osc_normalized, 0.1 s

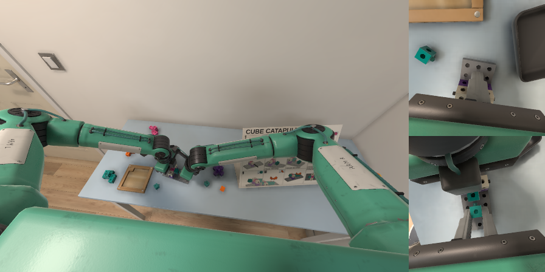R 437 146 826, 11 41 -90, 97 -23 1, 19. L 454 222 802, 0 1 -100, 98 -21 0, 0. Base. Head 6 50. Camera 132 10 1486, 64 7 -77, 11 -99 0

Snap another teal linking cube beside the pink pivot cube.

[0.000, 0.003, -0.002, 0.000, 0.000, 0.000, 1.00, 0.000, 0.000, 0.000, 0.000, 0.000, 0.000, 0.99, 0.000, 0.000, 0.000, 0.000, 0.000]
